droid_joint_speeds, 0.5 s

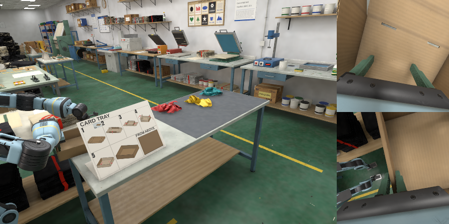R joints 78 35 -82 113 -116 70 -7, 404 -58 834, 5 34 -94, 99 -14 0, 16. L joints 92 -10 -88 32 68 -70 45, 626 -21 816, 18 0 -98, -1 -100 0, 100. Torso joints 457. Base. Camera 282 -1254 1474, 58 71 -40, 76 -64 -5

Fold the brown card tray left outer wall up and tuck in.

[-0.03, -0.01, -0.02, -0.01, -0.03, -0.02, 0.00, 0.88, 0.00, -0.01, 0.00, -0.01, 0.00, 0.00, -0.01, 0.09, -0.001, 0.000, 0.000, 0.000]
